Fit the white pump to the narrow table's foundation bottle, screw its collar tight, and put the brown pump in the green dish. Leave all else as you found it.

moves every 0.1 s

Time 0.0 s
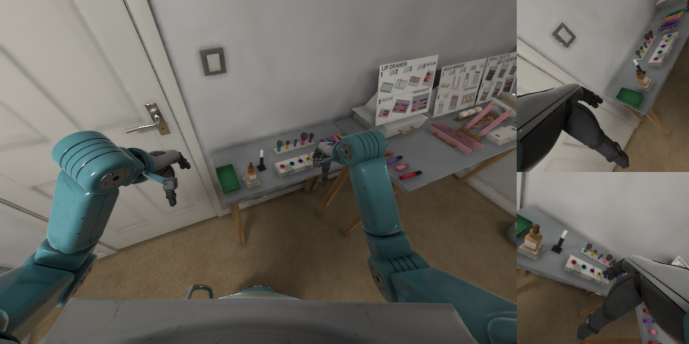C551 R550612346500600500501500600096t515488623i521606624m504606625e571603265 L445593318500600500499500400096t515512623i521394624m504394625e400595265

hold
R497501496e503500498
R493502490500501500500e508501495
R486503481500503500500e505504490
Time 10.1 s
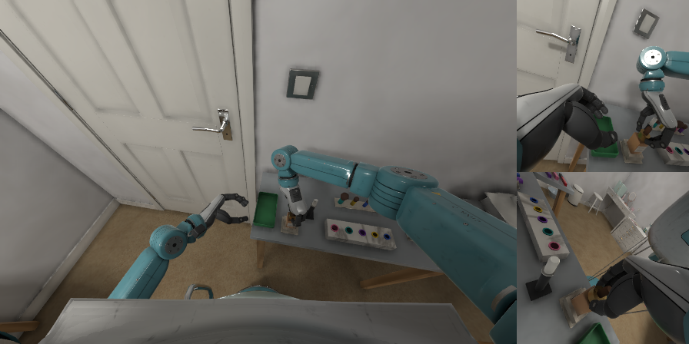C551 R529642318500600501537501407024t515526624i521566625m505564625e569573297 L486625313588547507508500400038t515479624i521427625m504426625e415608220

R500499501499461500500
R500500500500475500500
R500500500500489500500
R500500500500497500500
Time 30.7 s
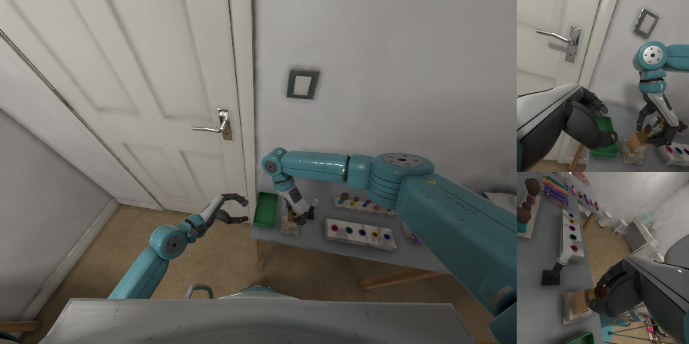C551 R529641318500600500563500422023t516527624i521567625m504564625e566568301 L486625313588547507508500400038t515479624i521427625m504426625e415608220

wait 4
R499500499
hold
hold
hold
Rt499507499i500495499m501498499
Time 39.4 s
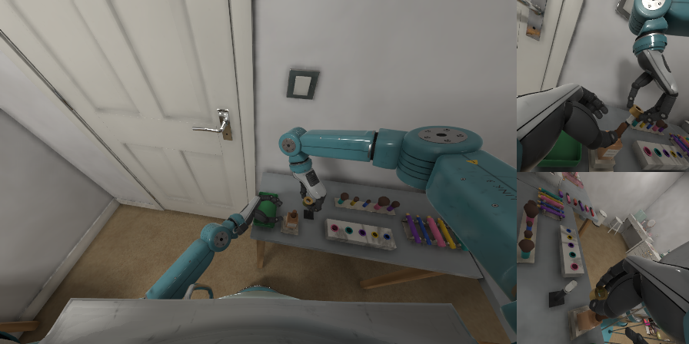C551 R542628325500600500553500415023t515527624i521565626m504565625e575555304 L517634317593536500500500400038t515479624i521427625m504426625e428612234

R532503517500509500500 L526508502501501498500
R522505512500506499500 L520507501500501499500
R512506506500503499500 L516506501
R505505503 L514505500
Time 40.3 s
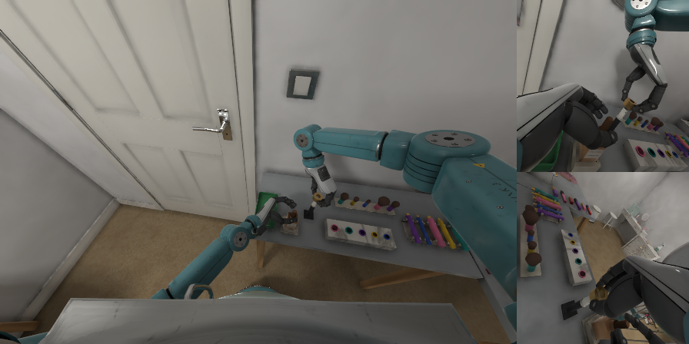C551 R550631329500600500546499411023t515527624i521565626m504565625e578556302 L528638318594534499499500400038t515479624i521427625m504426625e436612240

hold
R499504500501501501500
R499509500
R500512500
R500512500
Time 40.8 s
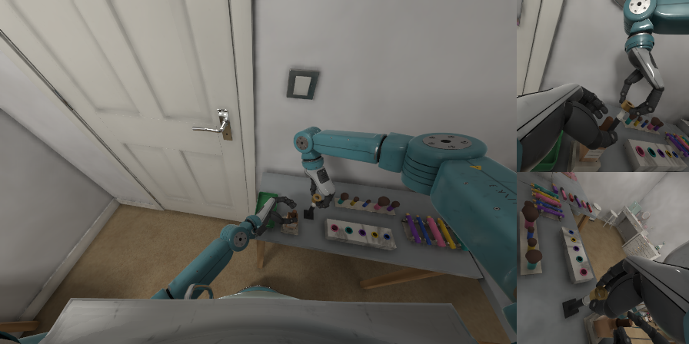C551 R550634329499600500546501411023t515527624i521565626m504565625e577557302 L528638318594534499499500400038t515479624i521427625m504426625e436612240

R500513500
R500514500
R500516500
R500517500
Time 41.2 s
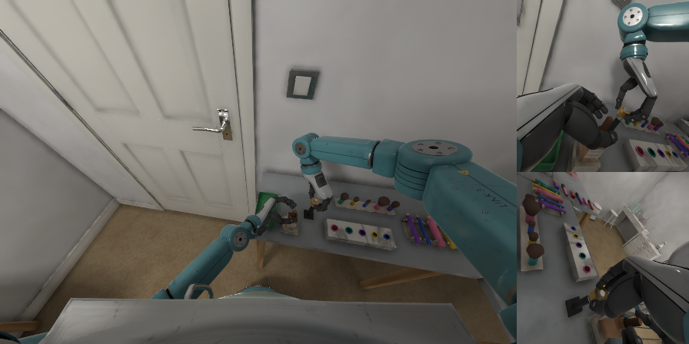C551 R550640329500600500546501411023t515527624i521565626m504565625e575561302 L528638318594534499499500400038t515479624i521427625m504426625e436612240

R500515500
R500512500
R500507500
hold
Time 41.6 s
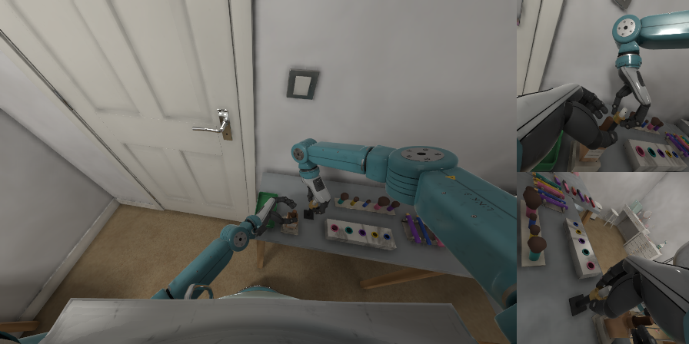C551 R550645329500600500546501411023t516527624i521565626m504565625e573564301 L528638318594534499499500400038t515479624i521427625m504426625e436612239

hold
hold
R500500500500499500500t500507499i500495499m500498500
R500500500500498500500t501500500i500499500m500499500
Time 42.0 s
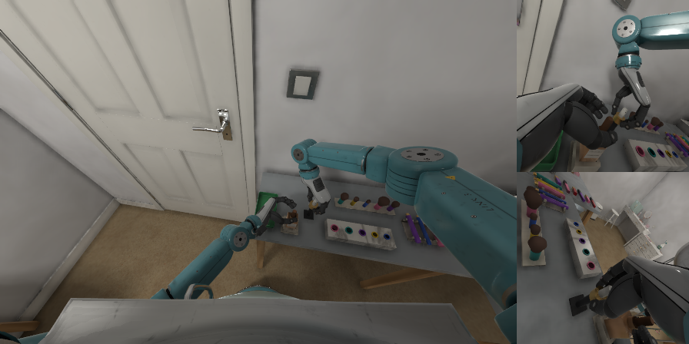C551 R550645329500600501546501411024t515526624i521565626m503565626e573564301 L528638318594534499499500400038t515479624i521427625m504426625e436612240

R500500500500498500500t500499500i500501500m500501500
R500499500500498500500t500499500i500502500m500502500
R500493500t500499500i500502500m500503500
R500486500t500498500i500503500m500503500e505489503
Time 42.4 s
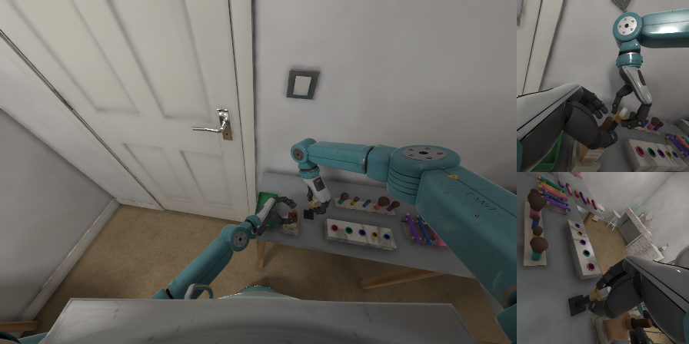C551 R550643329500600500548501413028t516524624i521568626m503567626e573563301 L528638318594534499499500400038t515479624i521427625m504426625e436612240

R500483501t500497500i500503500m500503500
R500484501t500498500i500504500m500503500
R500490500i500502500
R500496500m501501500
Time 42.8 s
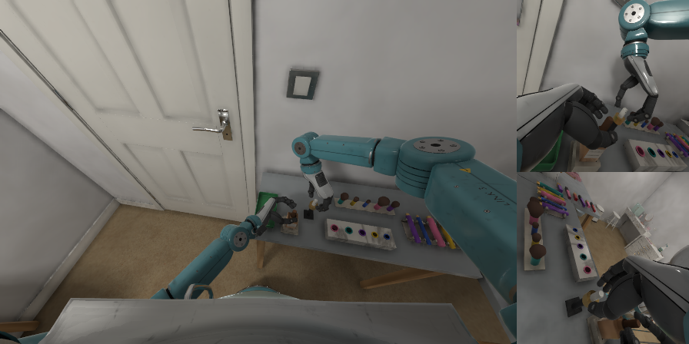C551 R550638329500600501548501412034t516522624i521571626m503570626e576559302 L528638318594534499499500400038t515479624i521427625m504426625e436612240

hold
Ri500499499
Rt500503500i500494499m500496499 Lt500498500i500502500m500503500
Rt500505500i500493500m500494500 Lt500495500i500505500m500505500
Rt499505500i500495500 Lm500505500
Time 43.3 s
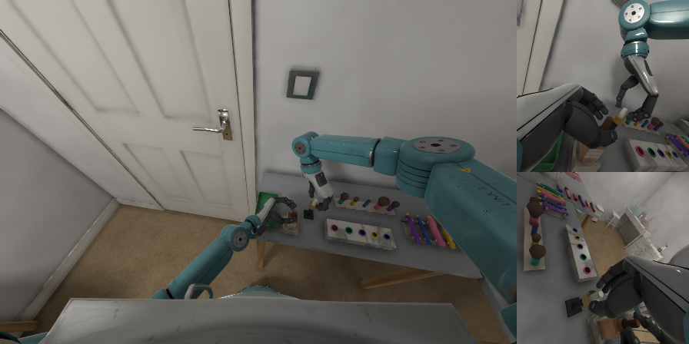C551 R550638329500600501548501412026t516526624i521566626m504566626e576559302 L528638318594534499499500400032t515476624i521430625m504430625e436612240

Rt499505500i500495500m500495500 Lt500496500i500505500m500505500
Rt500505500i500494500m500494500 Lt500497500i500505500m500505500
Rt500505500m500494500 Lt500497500i500505500m500505500
Rt500505500i500494500m500494500 Lt500497500i500505500m500505500
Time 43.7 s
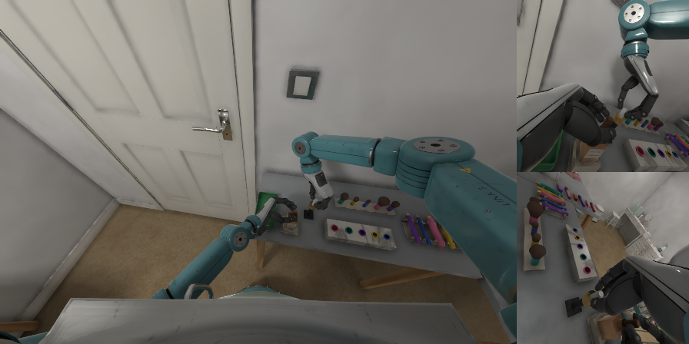C551 R550638329500600501548501412013t515531625i521559626m504559626e576559302 L528638318594534499499500400022t515473624i521436625m504436625e436612240

Rt500505500i500494500m500494500 Lt500497500i500505500m500505500
Rt500505500i500494500m500494500 Lt500497500i500505500m500505500
Rt500500499i500499499m500494499 Lt500496500i500505500m500505500
Rt500505498i500496498m500499498 Lt500496500i500505500m500505500
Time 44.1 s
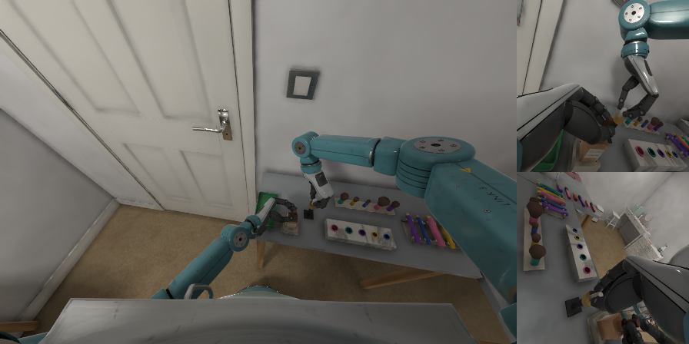C551 R550637329500600501548501412008t515532625i521556626m504554626e576559302 L528638318594534499499500400013t515469624i521442626m504442626e436612240

Rt501510497i499494497m500499498 Lt500496500i500505500m500506500
Lt500499499i500501499m500501499
Lt500495498i500503498m500501498
Rt501508498 Lt501490497i500505498m500502498
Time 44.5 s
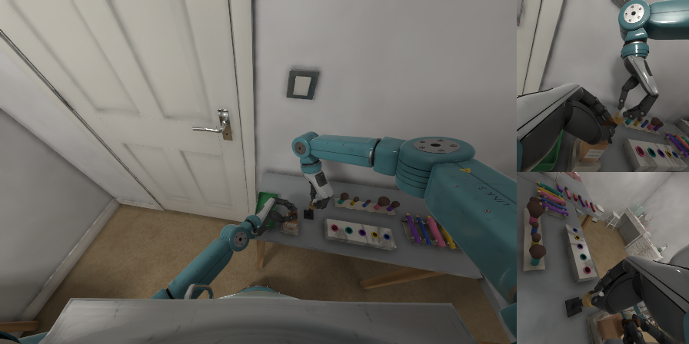C551 R550638329500600501548501412007t515534624i521556625m504556625e576559302 L528638318594534499499500400011t515469624i521443625m504443625e436612240

Rm500497499 Lt501489497m500504498
R500499500 L500499500i499506498
R500493500 L500492500
R500486500 L500484500
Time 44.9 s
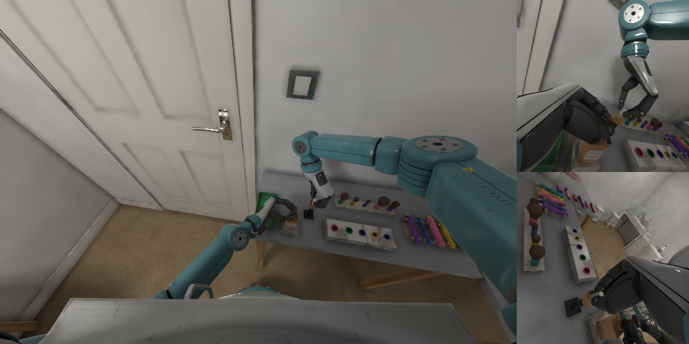C551 R550636329500600500548501413007t515534624i521556625m504555625e576559302 L528636318594534499499500400010t515468624i521444625m504443625e437612239

R500480500 L500475500
R500477500 L500468500
R500474500t501509497 L500463500
R500473500i500494498 L499461500501501500500e508500496
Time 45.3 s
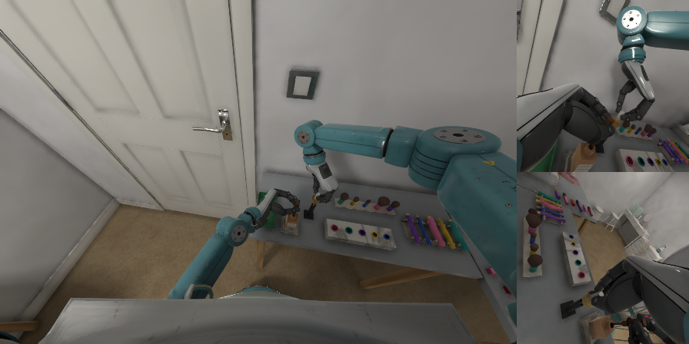C551 R550626329500600501548501412007t515534624i521556625m504555625e580554303 L528622318594534499499500400010t515468624i521444625m504443625e442612234

R500474500 L495463500506504503500e494501507
R500474501e505483502 L490469500513508507500
R500473500i499493498e503479503 L486482500519512510500
R498474499t500509498e502478502 L484494500523515512500
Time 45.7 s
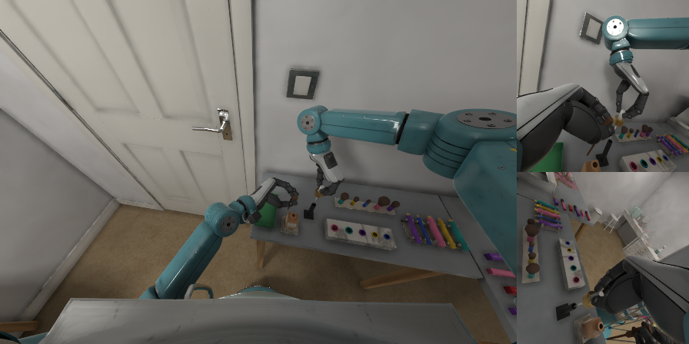C551 R550614329500600501548501413007t515534624i521556626m504555625e582546303 L523612318589546495484520403010t515468624i521444625m504443625e435612239

R491482495e498486502 L483503500524517513500
R483491491t501510497e494494503 L483508499524517513500
R478497488 L482509499524516513500
R477499487m501496498 L482509499524516513500
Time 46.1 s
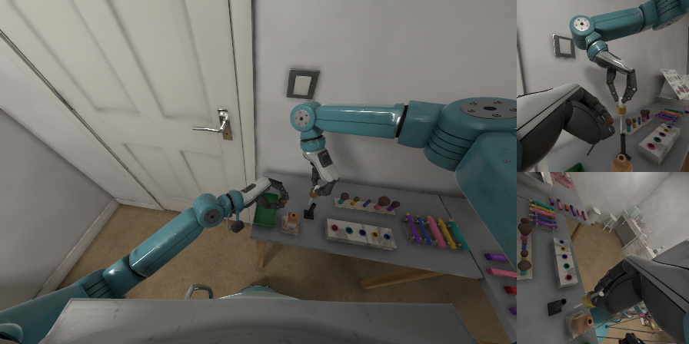C551 R543610325500600501548501412006t515534624i521556626m504556625e580542304 L515616317577564495457546423010t515468624i521444625m504443625e414606254

R477500487t501510497i499492497 L482509499524517513500
R476501487 L482510498524517513500
R476500487t501511497 L482509498525516513500
R477501487 L484512499525516513500e481475520
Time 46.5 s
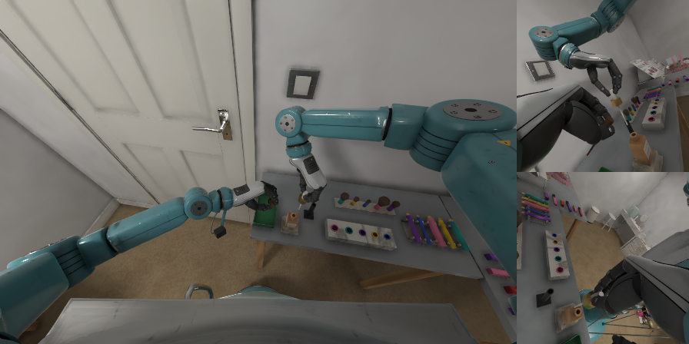C551 R533610320500600501548501412007t515534624i521555626m504556625e576544305 L507620317563578505432558455010t515468624i521444625m504443625e400593268

R484504490 L487524502524516513500e493486513
R490507494 L489538506522516513500e506500504
R496505498 L491547510522515512500e515513497
L493550510521514511500e521518494
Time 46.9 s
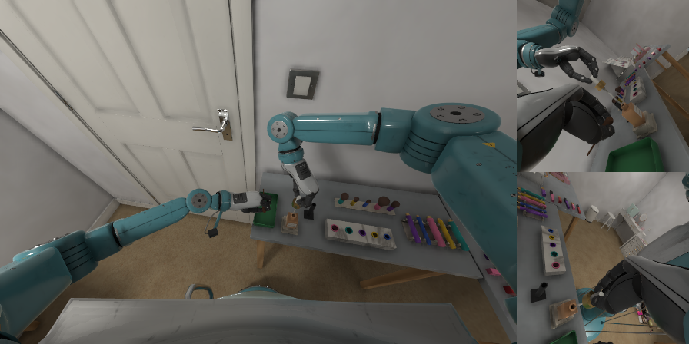C551 R529612318500600500548501412007t515534624i521555626m505556625e572545306 L502637320551584519416553491010t515468624i521444625m504443625e401592270

R500500500 L494548510520513511500e522516495
L494542509518511510500e520512497
L495532506513509507500e515508499
L497521504508506505500
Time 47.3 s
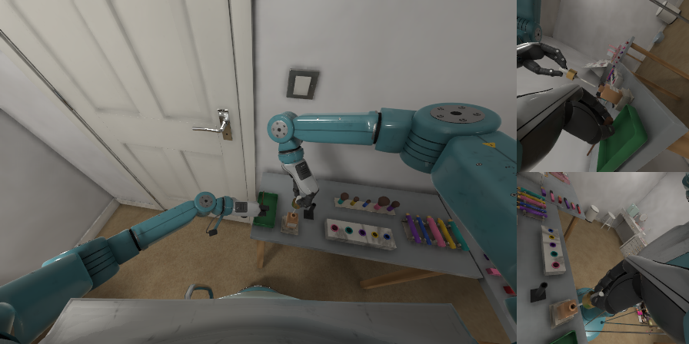C551 R529612318500600500548501412007t515534624i521555626m505556625e572546306 L500653324545584530411543514010t515468624i521444625m504443625e409598269

L499510502504503503500
L499503501
hold
hold
hold
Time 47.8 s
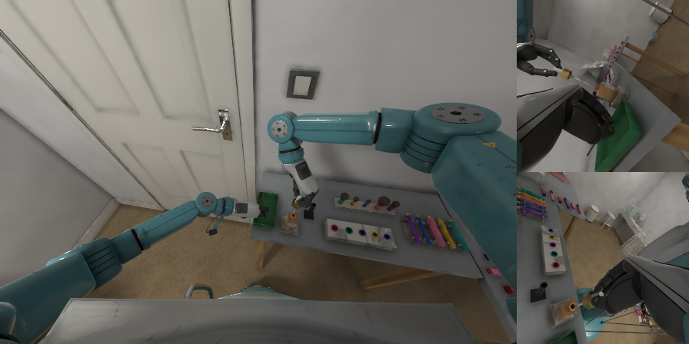C551 R529612318500600500548501412007t515534624i521555626m505556625e573546306 L500654324544584531410541517010t515468624i521444625m504443625e410598269

R500503500499500499500
R500506501498500499500
R500508501
R501509500500500499500
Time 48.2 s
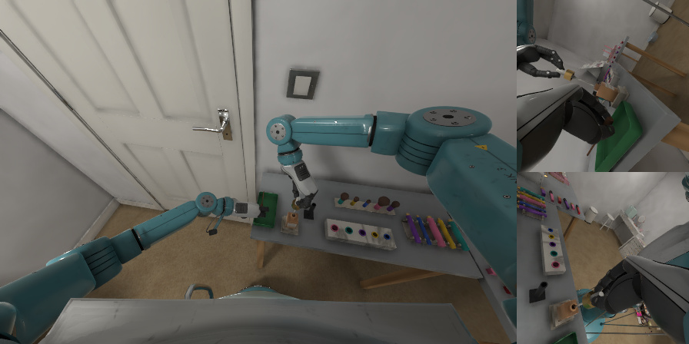C551 R529614318500600499548498413007t515534624i521555626m505556625e571547306 L500654324544584531410541517010t515468624i521444625m504443625e410598269

R501508500
R500507500
hold
Lt500490498m500503499
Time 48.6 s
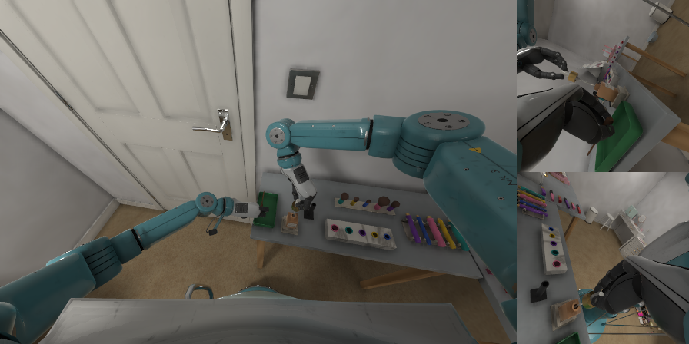C551 R529617318501600499548498412007t515534624i521555626m505556625e571549306 L500654324544584531410541517010t515468624i521444625m504443625e410598269

R500500500
hold
hold
R500508500
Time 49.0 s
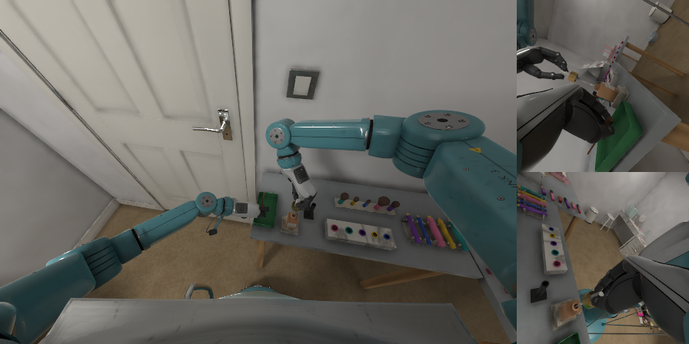C551 R529618318501600499548499412007t515534624i521555626m505556625e571549306 L500654324544584531410541517010t515468624i521443625m504443625e410598269

R500516500t502511496
R500522500e494509499
R500525500e493510499
R500523500
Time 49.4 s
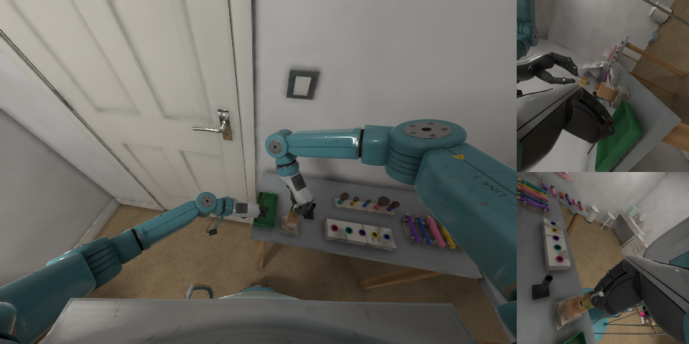C551 R529626318501600499548498412006t515534624i521555626m505555625e568553305 L500655324544584531410541517010t515468624i521443625m504443625e410598269

R500518500
R500514500
R500513500
R500513500
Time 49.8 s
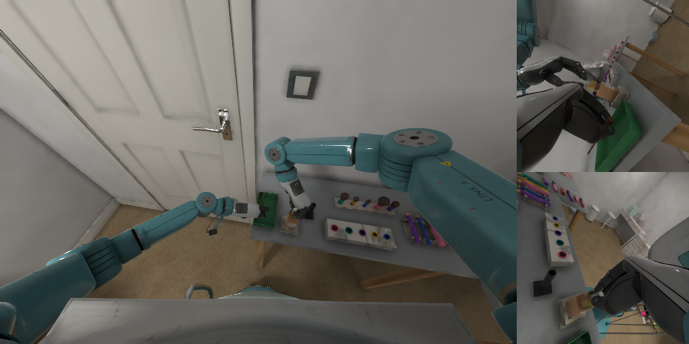C551 R529634318501600499548498413006t515534624i521555626m505555625e567557305 L500655324544584531410541517010t515468624i521443625m504443625e410598269

R500511500
R500507500
hold
hold
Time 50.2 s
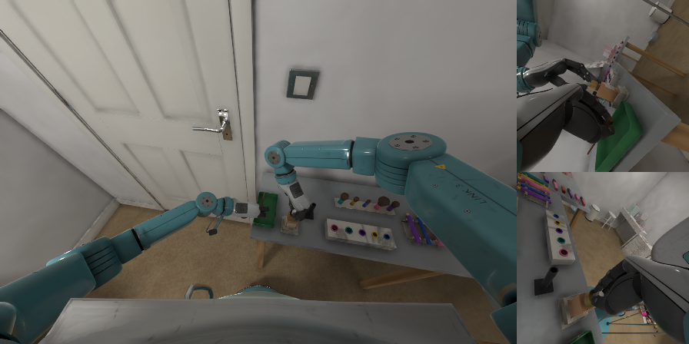C551 R529636318501600499548498412006t515534624i521555626m505555625e566559304 L500655324544584531410541517010t515468624i521443625m504443625e410598269

hold
R500500500500499500500t501505499i500496499m500498499
Rt500501500i500499500m500499500
R500500500500498500500t500499500i500501500m500501500
R500500500500497500500t500499500i500502500m500502500
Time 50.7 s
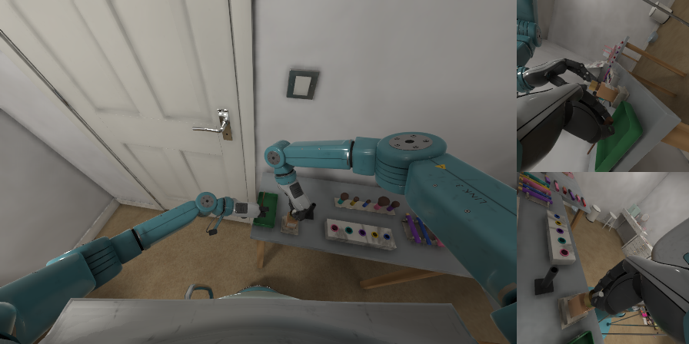C551 R529636318501600499549498413008t515533624i521556626m504556626e566558304 L500655324544584531410541517010t515468624i521443625m504443625e410598269

R499500500500496500500t500498500i500502500m500503500
R499500500500496500500t500497500i500503500m500503500
R500500499500495500500t500492500i500511499m500510500
R500500499500495501500t500487500i500515499m500515500
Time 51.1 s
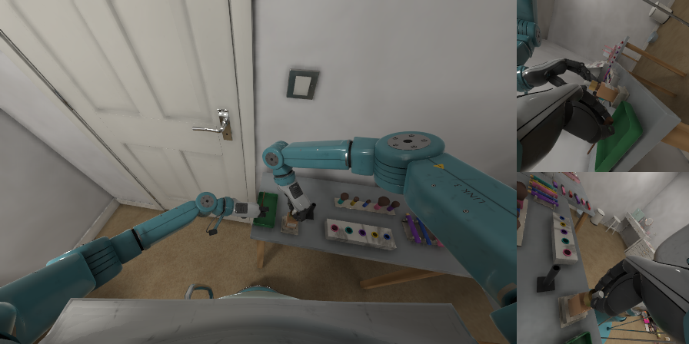C551 R529636318501600499555498417018t515529624i521561626m504561625e565558304 L500655324544584531410541517010t515468624i521443625m504443625e410598269

R500500500500495501500t500491500m500512500
R500501500501495500500t500496500i500506500
R500502499501495500500
R500503499500495500500
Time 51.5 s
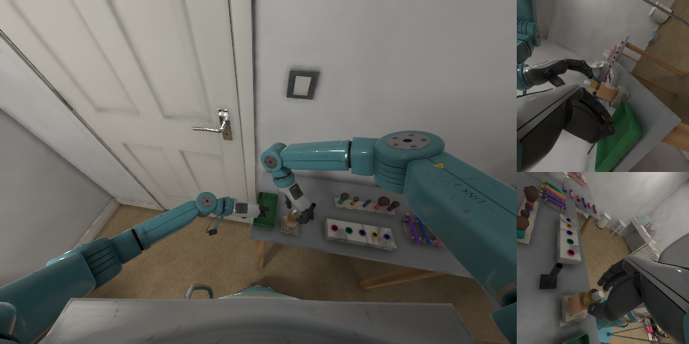C551 R529636317501600500561500421038t515520624i521573625m504573625e565558304 L500655324544584531410541517010t515468624i521443625m504443625e410598269

R500506500
R500509500
R500510500
R500509500
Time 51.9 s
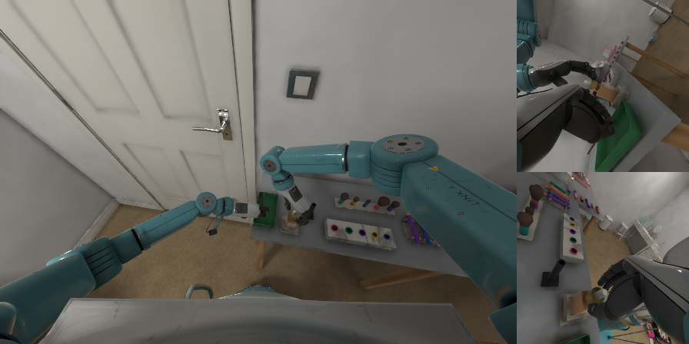C551 R529639317501600499563499423038t515521624i521573625m504573625e564560304 L500655324544584531410541517010t515468624i521443625m504443625e410598269

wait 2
R500500500
hold
Rt500503500i500498500m500497500
Rt500505500i500495500m500495500
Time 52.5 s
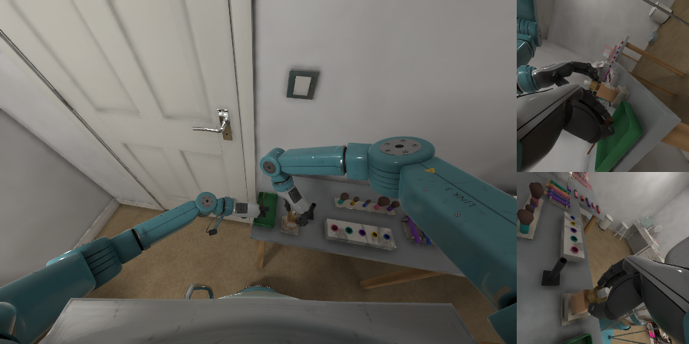C551 R529641317501600500563499423035t515522624i521572625m504572625e563561304 L500655324544584531410541517010t515468624i521443625m504443625e410598269

Rt500505500m500495500
Rt500505500i500495500m500495500
Rt500504500i500495500m500495500
Rt500499500i500495500m500495500
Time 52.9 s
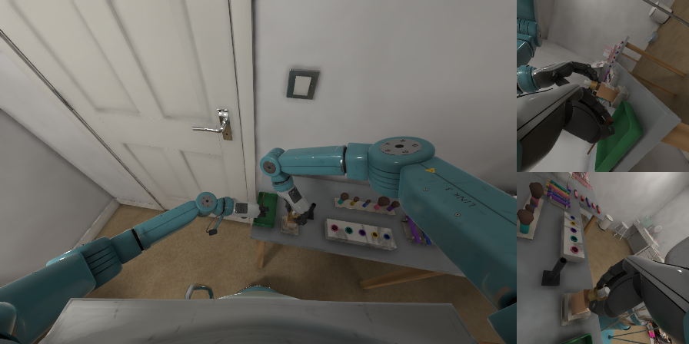C551 R529641317501600500563499423026t515525625i521567626m504566626e563561304 L500655324544584531410541517010t515468624i521443625m504443625e410598269

Rt500502500i500499500m500499500
Rt501508498i500498499m500499499
Rt501514496i500495498m500498498
Rt501515496i500492498m500496498
